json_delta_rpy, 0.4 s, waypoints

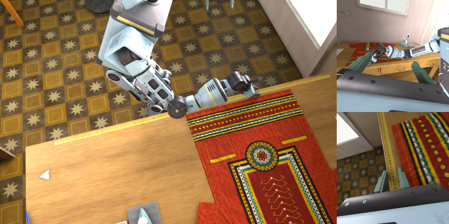R 676 -166 16, 60 30 -74, 42 -91 -2, 27. L 416 110 289, 13 -99 -7, -99 -12 -12, 110. Camera 463 -1029 1319, -15 45 -88, 98 21 -6

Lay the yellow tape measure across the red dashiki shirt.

{"right": {"position": {"x": -0.1, "y": 0.2, "z": -1.9}, "rotation": {"roll": -0.3, "pitch": 0.4, "yaw": 0.0}, "grip": 0.00}, "left": {"position": {"x": 0.0, "y": 0.0, "z": 0.1}}}
